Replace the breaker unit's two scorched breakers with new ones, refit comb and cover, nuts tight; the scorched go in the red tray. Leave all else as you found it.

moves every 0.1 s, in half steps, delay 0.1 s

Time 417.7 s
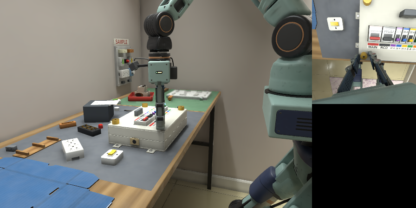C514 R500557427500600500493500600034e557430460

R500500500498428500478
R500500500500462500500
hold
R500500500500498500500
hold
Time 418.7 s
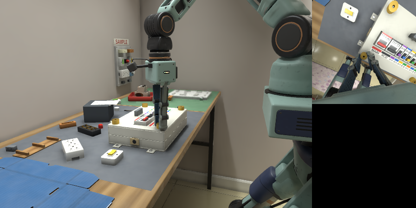C514 R500557427500600500465500594023e557433465

R500500500500608498500
R500500500500616498500
R500500500502616498500
R500500500502616498500
R500500502502616498500
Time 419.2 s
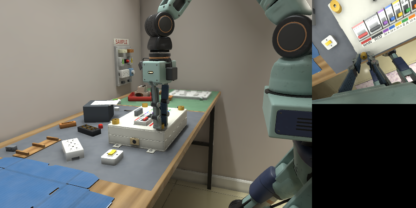C514 R500557426500600500562500578023e556425453

R500500502502616498500e494484460
R500500502502614498500
R500500502502618498500
R500500502501614496500
R500500502501614496500
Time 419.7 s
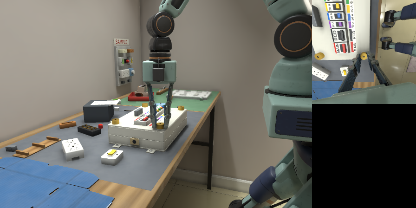C514 R500557426499600500598501480023e555420441

R500500502501618496500
R502500502502618498500
R502500502500618498500
R502500502500616498500
R502500502500616498500
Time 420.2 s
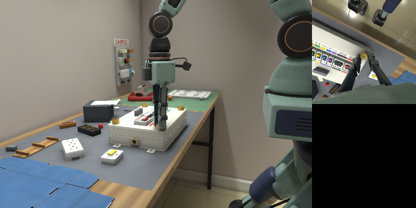C514 R499557426499600500527500404023e554418431

R502500502500618498500
R502500502500618498500
R502500500500614498500e497498480
R502500500500614498500
R502500500500614498500
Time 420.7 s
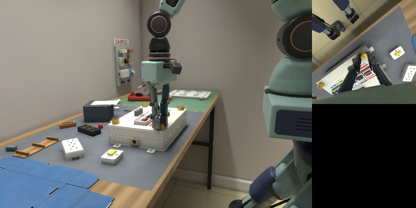C514 R500557426499600500427500432023e553417424

R502500500500616498500
R502500500500616498500
R502498500500616498500
R500498498502618498500
R500498498502616498500
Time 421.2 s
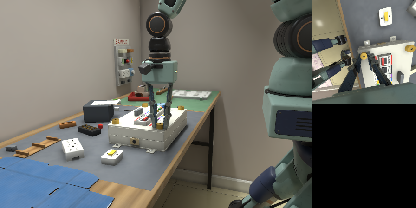C514 R500557426500600500406500534023e552417417

R500498500500616500500
R500498500500612500500
R500498500500596500500e497502482
R498498500500572500500
R498498500500538500500
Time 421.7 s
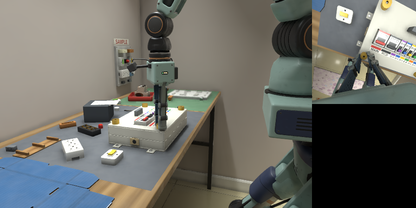C514 R500557426500600500477500597023e551418409

hold
hold
R498498500500500500511
hold
hold
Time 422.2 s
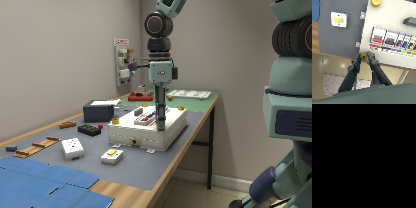C514 R500557426500600500488500599029e551418408

hold
R502500500500494500500
R502500500500468500500
R500500500500436500500
R500500500500408500500
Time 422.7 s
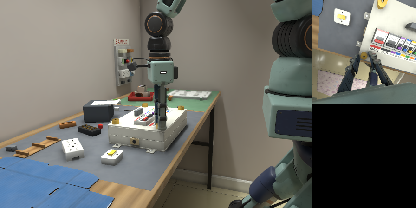C514 R500557426500600500471500596034e551418409

R500500500500392500500
R500500500500386500500
R500500500500384500500
R500500500498382500500
R500500502498382500500
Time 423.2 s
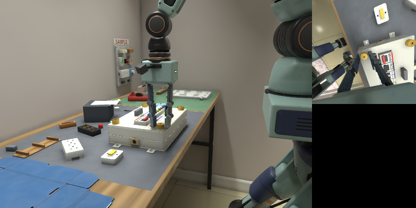C514 R500557426500600500403500526034e552417415

R500500502500382500500
R500500500500384500500
R500500498500386500500
R500500500498386500500
R500500500498384500500
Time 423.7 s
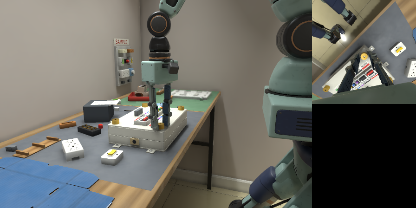C514 R500557426500600500434500425034e553417422

R500500500500386500500
R500500500500384500500e503506534
R500502500500386500500
R500502500498384500500
R500500498498384500500
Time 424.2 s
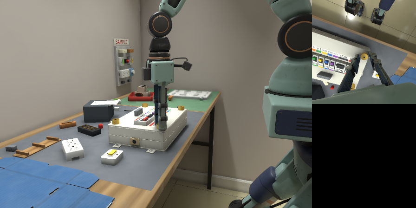C514 R500557426500600500536500407034e554418431

R500498500500384502500
R500500500500384502500
R500500500500384500500
R500500502498384500500
R500500500498382500500
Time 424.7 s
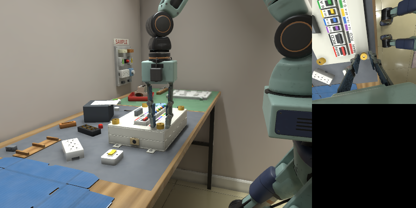C514 R500557426500600500599500489034e555420440

R500500500500384502500
R500500500500382502500
R502500500498384500500e504524554
R500502500498386500500
R500502500498384502500
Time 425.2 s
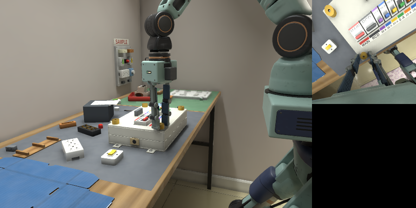C514 R500557427500600500555500583034e556425452

R500500500500382502500
R500500500500388502500
R500500500498406500500
R500500500498430500478
R500500500500462502500
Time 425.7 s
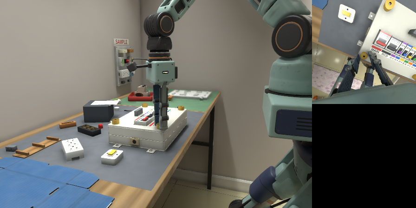C514 R500557427500600500461500592034e557433465

R500500500500486500500
R500500500500498500500
hold
hold
R500500500500506500500
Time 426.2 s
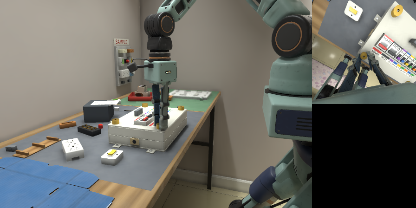C514 R500557427500600500451500587024e557434467

R500500498500532500500
R500500498500564498500
R500500500500592498500
R500500500502606498500
R500500500502612498500
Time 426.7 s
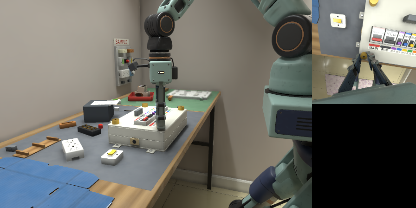C514 R500557427500600500493500600023e557430461

R500500500502616498500
R500500500502616498500e495478456
R500500502502614498500
R500500502502616498500
R500500502502616498500
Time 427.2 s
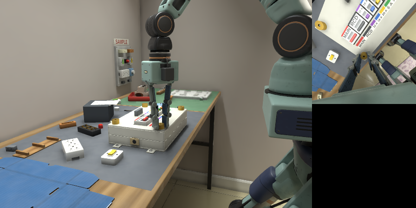C514 R500557426499600499590501544023e556423449

R500500502501616496500
R500500502501616496500
R500500502501618496500
R502500502501616496500
R502500502501618496500
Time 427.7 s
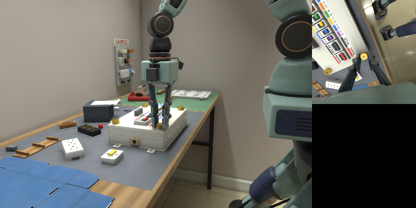C514 R500557426499600500580500440023e555419437

R502500502502618498500
R502500502500614498500
R502500502500614498500e497498478
R502500502500616498500
R502500502500616498500
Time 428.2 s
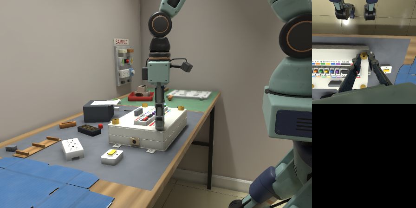C514 R499557426499600500494500400023e554418428

R502500502500618498500
R502500500500618498500
R502498500500616498500
R502498500502614498500
R502498500502616498500
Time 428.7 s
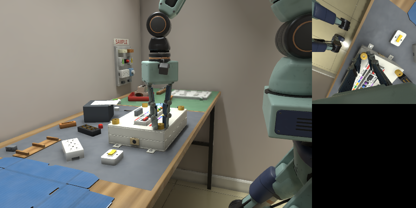C514 R500557426500600499405500470023e552417421

R502498500502616500500
R502498500500618500500
R500498500500616498500e497500480
R500498500500616498500
R500498500500614500500
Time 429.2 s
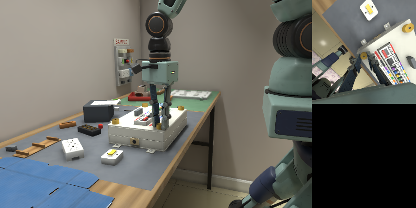C514 R500557426500600500422500563023e552417414

R500498500500594500500
R500498500500570500500
R500498500500538500500
R500498502500512500500
hold
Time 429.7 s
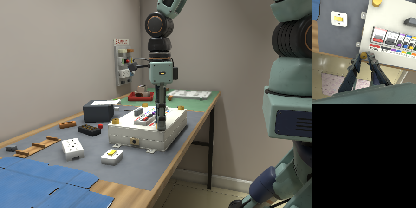C514 R500557425500600500486500599023e551418408

hold
R500498502500498500510
hold
R500498502500500500500
hold
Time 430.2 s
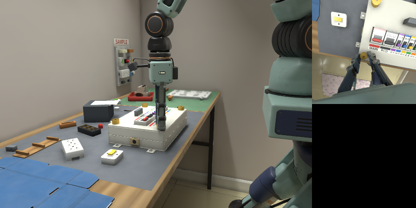C514 R500557426500600500487500599029e551418408

R500500498500482500500
R500500498500452500500
R500500500500422500500
R500500500500400500500
R500500500500388500500
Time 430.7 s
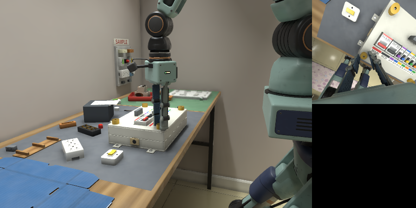C514 R500557426500600500448500585034e551417411

R500500500500382500500
R500500500500382500500
R500500500500384500500
R500500500500384498500
R500502500498382498500
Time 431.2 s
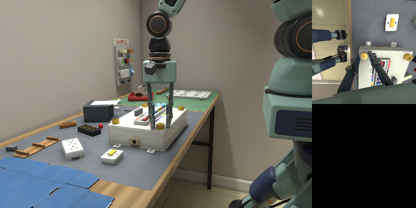C514 R500557426500600500400500504034e552417417

R500502500498384500500
R500500500498386500500
R500500500500384500500
R500500500500384500500
R500500500498384500500e506504536
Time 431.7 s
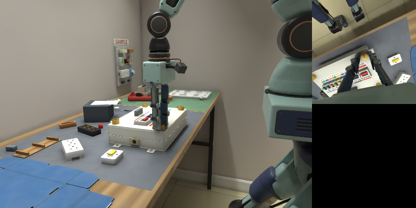C514 R500557426500600500461500408034e553418425

R500500500498384500500
R500500500498384500500
R500500500500382502500
R500500500500384502500
R500502500498386500500
